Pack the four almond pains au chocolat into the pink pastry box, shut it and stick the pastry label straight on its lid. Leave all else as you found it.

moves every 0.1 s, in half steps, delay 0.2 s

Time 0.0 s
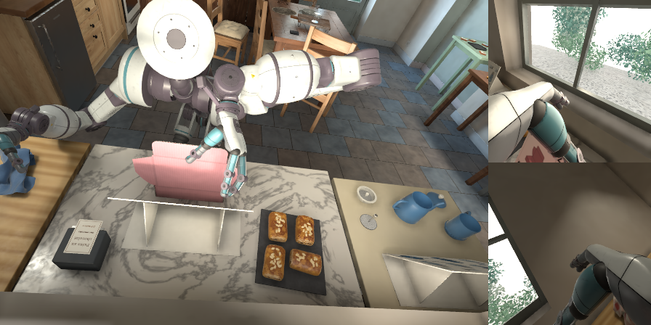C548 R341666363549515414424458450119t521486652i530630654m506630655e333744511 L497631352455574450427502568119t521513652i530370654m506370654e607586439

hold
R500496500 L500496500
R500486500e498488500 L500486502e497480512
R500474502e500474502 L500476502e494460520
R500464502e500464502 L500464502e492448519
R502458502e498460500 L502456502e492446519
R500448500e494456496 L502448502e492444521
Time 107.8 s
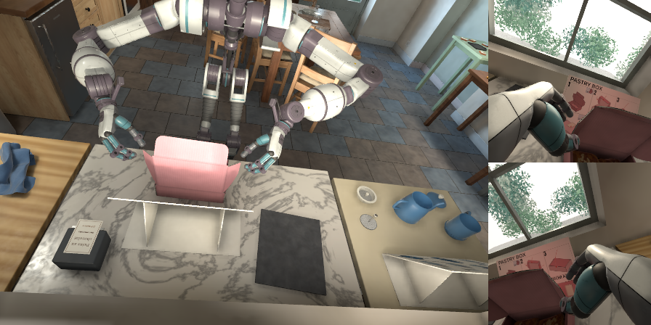C548 R428672405576563483478500402040t521528653i530588654m506588654e344653542 L531672405424563484479501598041t522473653i530412655m506412654e660624508

R496498462500476502500 L506494459499522496500
R502498461501480504500 L499496458501520496500
R512494458499480504500 L491494455499520496500
R525494452494478503500 L480492448495522495500e466496453
R533496450492476503500 L470494448493522495500e462538453
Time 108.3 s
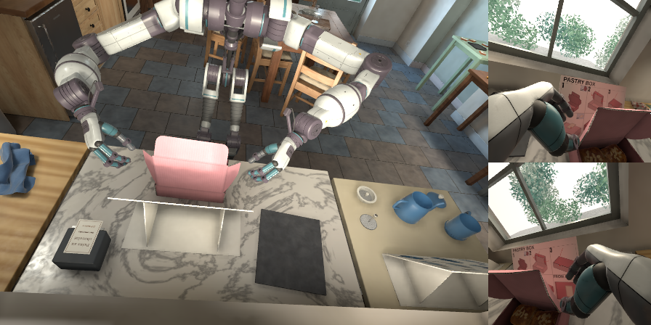C548 R425672396575566502502500400040t521528653i530588654m506589654e352660527 L534671395425566503503500600041t522473653i530412655m506412654e655610498

R538494456492480503500 L463496457491520497500e466554463
R539492468492486501500 L465494469490516500500
R524496484494492501500 L477496485
R508498497
L498498502
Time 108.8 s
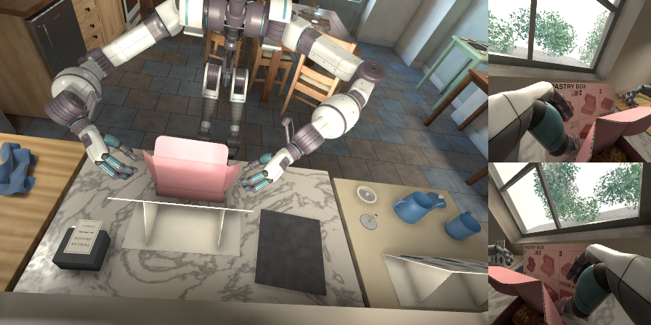C548 R434670385573568511521494402040t521528653i530588654m506589654e362664512 L525670384428568512521506598041t522473653i530412655m506412654e647619489

hold
L500502500
R505502505 L494504503
R512502514500502500500 L485504510500502500500
R522504525 L473506520
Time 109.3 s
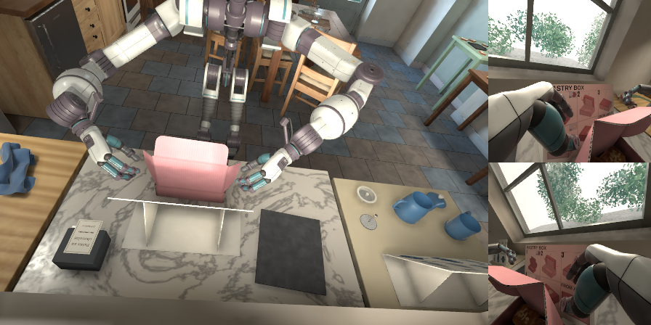C548 R434670385573568511521493402040t521528653i530588654m506589654e362664512 L525670385427568511521507598041t522473653i530412655m506412654e647619489

R529506532500504500500 L464508528
R533506531502504500500 L462508528
R535508527502504500500t500502500i500499500m500499500 L466508526502496502500t500498500i500502500m500502500e492476489
R536508521502506498500 L467510519504492501500t500496500i500503500m500501500
R535510517504508497500t501507499i500496500m500498500 L466510517504492499500t501492499i500506499m500502499
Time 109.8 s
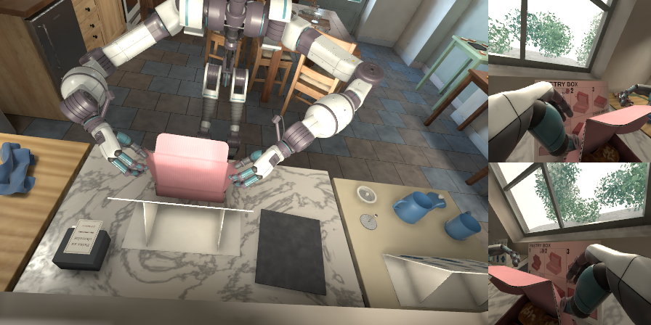C548 R441671392573568509518494402040t521528653i530588654m506588654e359665518 L517672391427568511521507597041t521473653i530412655m506412654e645616487

R534510513504510499500t503513498i500492499m500496499e493498509 L466512513504490499500t503485497i500510497m500504498
R538512508502512500500t505515497i500491498m500495499 L463512510502488502500t506476495i500515496m500508498
R537516504502514498500t507520496i500488497m500493498 L462514504502488502500t508477494i500513496
R530514499500512498500t505515496i500490497m500493498 L470512501500488500500t505483495i500511497m500506499
R525512502498510500500t502507499i500495499m500496499 L476512504496490501500i499512497m500505499
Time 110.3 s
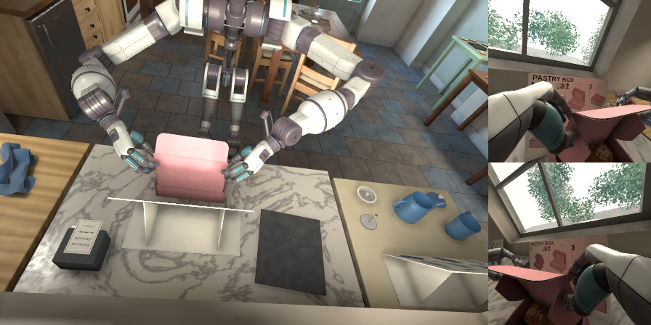C548 R450674396574567505510496401021t519541651i530580653m506584653e358666520 L509674395426567507513504599017t519458650i530422653m506418653e643619485

R521512507494508501500t501504499i500495499m500497500 L479512509492492501500t501492499
R517512516488506500500t501504499i500495499m500498500 L483512519488496500500t500497500
R512512522484504499500t501506499i500494499m500497500 L486516526482498501500t500500501i500504500m500501501
R507516529480502499500t500503500i500497500 L489520532478500501500t500502501i501502500e507568529
R505522532476500500500t500500501i500499501m500499501 L491524534476500500500t499504502i501500501m500499502e508572535
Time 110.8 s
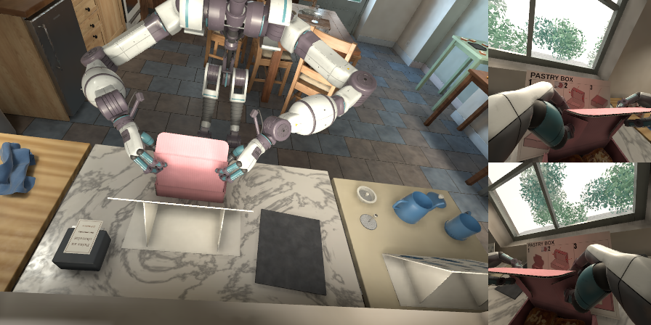C548 R455676398574567495502490400006t522548649i530573652m506577652e358668525 L505676396426567497506510599004t521450649i529428652m506424651e643632488

R503526532474498500500t499498501i500500501 L495526533476500500500t499506502e506578541
R503528532474500500500t499498501i500500501 L499530533474500502500t499503502i500500501e505584548
R501530532474500500500t500501500i500499500 L499532533474500502500t500498499i500501499m500500499e502584550
R501534532476500500500t501502499i500498499m500500499 L499534531476500502500t501495498i500502499m500501499e498586553
R500532528478500501500i500499499m500500499 L500532526476500502500t501495498e494582554
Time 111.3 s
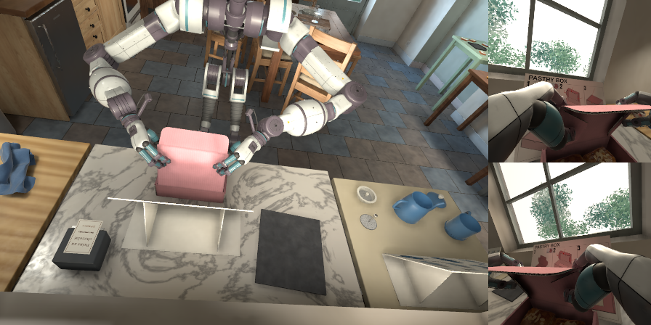C548 R456681406574564479501468405010t521546651i530576654m506576653e355672539 L503682405426564482505533594013t519457652i530424654m506423654e645651499

R500536524478500501500t501504499i500496499m500498499 L501536522478500499500t501497499i500501500m500501500e490580554
R501536518480498501500t500503499i500497499m500498499 L501536520480500501500t500499499m500500499e488572552
R500536516484498500500t500501499i500499499m500500499 L500536516484500500500i499500499m500499499e487564549
R500532514488498500500t499497500i500503499m500504500 L502532512486502500500t500503499i499496499m500496499e488554540
R500530510490496502500t500500499i500500499m500501500 L504530510488502500500t500500499i499499499m500498500
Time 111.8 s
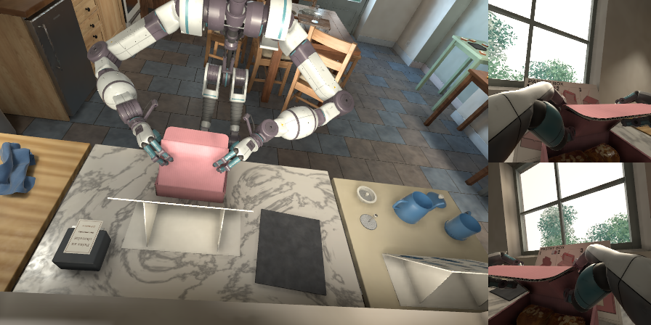C548 R456689412573559467502449414009t522547651i530575653m506577653e353672548 L503689411425559470506551586012t520455651i530424653m506422653e643670512

R499526506491494505500t500497499i499503499m500503500 L507524507491504497500t501505500i500495500m500495500
R490522504493492507500t500489501i499508500m500507500 L510520502495508495500t501512502i500490501m500491501
R486516500497492507500t500484502i499512501m500510501 L514516498497508492500t501516503i500487502m500490502
R480512499501492506500t500482503i500512502m500509502 L514508498499508494500t501516503i500488502m500491502
R482508499501490508500t500485502i500509501m500506501 L514506498499510494500t502512502
